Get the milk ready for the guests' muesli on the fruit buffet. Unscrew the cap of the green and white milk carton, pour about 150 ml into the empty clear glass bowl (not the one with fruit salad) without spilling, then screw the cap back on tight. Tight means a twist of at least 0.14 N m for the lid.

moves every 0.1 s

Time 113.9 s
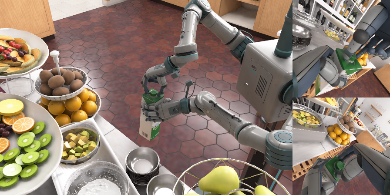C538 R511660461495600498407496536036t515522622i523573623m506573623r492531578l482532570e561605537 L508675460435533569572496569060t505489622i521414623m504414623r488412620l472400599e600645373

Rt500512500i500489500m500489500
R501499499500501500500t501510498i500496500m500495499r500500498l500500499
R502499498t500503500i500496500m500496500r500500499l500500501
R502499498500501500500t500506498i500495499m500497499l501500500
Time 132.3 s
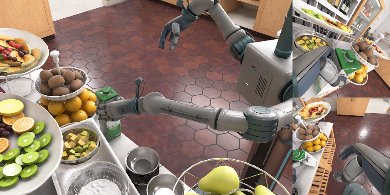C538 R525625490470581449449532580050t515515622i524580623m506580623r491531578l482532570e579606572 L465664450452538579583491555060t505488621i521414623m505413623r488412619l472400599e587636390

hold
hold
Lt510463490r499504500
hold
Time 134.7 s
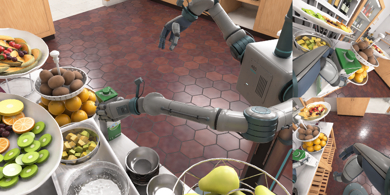C538 R525624490470581449449532580050t515515622i524580623m506580623r491531578l482532570e579606572 L465664450452538579583491555060t506488621i521414623m505413623r487412619l472400599e586637390

hold
hold
L501500500t504481497i500508500m500507499r500502500
Lt499500500i499500500m499500500r500501500
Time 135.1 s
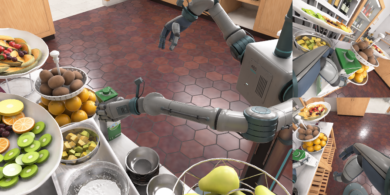C538 R525624490470581449449532580050t515515622i524580623m506580623r491531578l482532570e579606572 L465664450452538579583491555060t506489621i521413623m505413623r487412619l472400599e586637390

L502500500t500502500i500498500m500498500r500498500
Lt500503500i500496500m500496500r500496500
Lt503510500i500491498m500490500r500491500
Lt507515500i500487497m500487500r500491500l500499499
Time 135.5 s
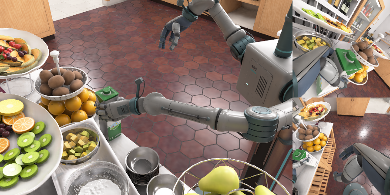C538 R525624490470581449449532580050t515515622i524580623m506580623r491531578l482532570e579606572 L465664450452538579583491555072t506495622i521408622m504408623r487407619l472400599e587637390

Lt507512500i500487496m500492500r500494500
Lt506505500i500491497r500496500l500499500
Lt503500500i500501500l500499500
Li500505501
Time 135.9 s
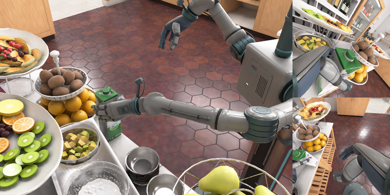C538 R525624490470581449449532580050t515515622i524580623m506580623r491531578l482532570e579606572 L465664450452539579583491555093t514506622i521396619m504399623r487400619l472399599e587637390

L500500499i500505502l500501501
Lt501500500l500503502
L503499496
L509496490
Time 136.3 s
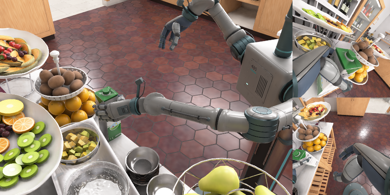C538 R525624490470581449449532580050t515515622i524580623m506580623r491531578l482532570e579606572 L466664449452539579583491555090t515505622i521401620m504400623r487399619l472401600e587636389

L516492482
L522487476
L526483475
L529479475
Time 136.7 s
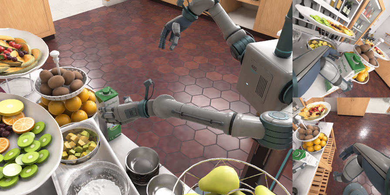C538 R525624490470581449449532580050t515515622i524580623m506580623r491531578l482532570e579606572 L474659440452538579583491555090t515505622i521401620m504400623r487399619l472402600e596633379

L531477477
L531475480
L528478484
L523481489e523496486
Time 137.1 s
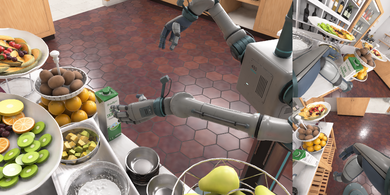C538 R525624490470581449449532580050t515515622i524580623m506580623r491531578l482532570e579606572 L487649431452538579583491555090t515505622i521401620m504400623r487399619l472402600e609627370

L516487493
hold
L501499500
hold
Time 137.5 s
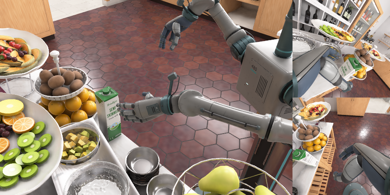C538 R525624490470581449449532580050t515515622i524580623m506580623r491531578l482532570e579606572 L492646430452538579583491555090t515505622i521401620m504400623r487399619l472402600e613627368

hold
hold
hold
L498501499
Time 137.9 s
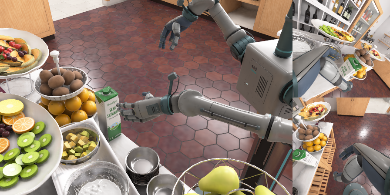C538 R525624490470581449449532580050t515515622i524580623m506580623r491531578l482532570e579606572 L492645430452539579583491555090t515505622i521401620m504400623r487399619l472402600e613627368

hold
hold
hold
hold
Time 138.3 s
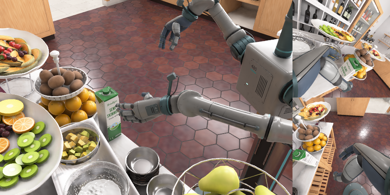C538 R525624490470581449449532580050t515515622i524580623m506580623r491531578l482532570e579606572 L491646429452539579583491555090t515505622i521401620m504400623r487399619l472402600e612627368

hold
hold
hold
hold
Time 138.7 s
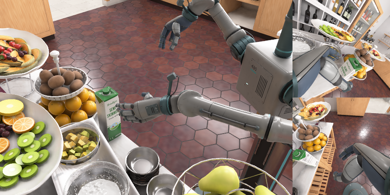C538 R525624490470581449449532580050t515515622i524580623m506580623r491531578l482532570e579606572 L491646429452539579583491555090t515505622i521401620m504400623r487399619l472402600e612627368

hold
hold
hold
hold
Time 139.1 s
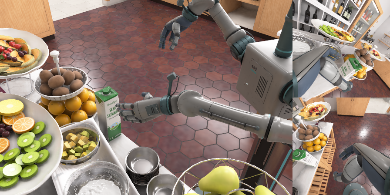C538 R525624490470581449449532580050t515515622i524580623m506580623r491531578l482532570e579606572 L491646429452539579583491555090t515505622i521401620m504400623r487399619l472402600e612627368

hold
hold
hold
hold
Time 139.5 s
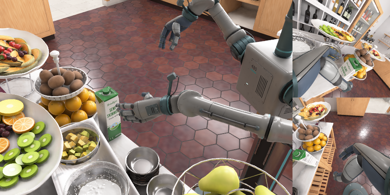C538 R525624490470581449449532580050t515515622i524580623m506580623r491531578l482532570e579606572 L491646429452539579583491555090t515505622i521401620m504400623r487399619l472402600e612627368

hold
hold
hold
hold
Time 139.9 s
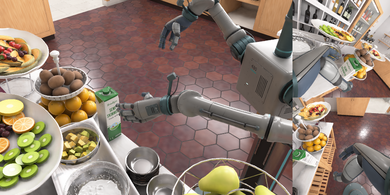C538 R525624490470581449449532580050t515515622i524580623m506580623r491531578l482532570e579606572 L491646429452539579583491555090t515505622i521401620m504400623r487399619l472402600e612627368

hold
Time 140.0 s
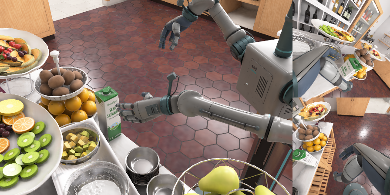C538 R525624490470581449449532580050t515515622i524580623m506580623r491531578l482532570e579606572 L491646429452539579583491555090t515505622i521401620m504400623r487399619l472402600e612627368

hold
hold
hold
hold
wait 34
done
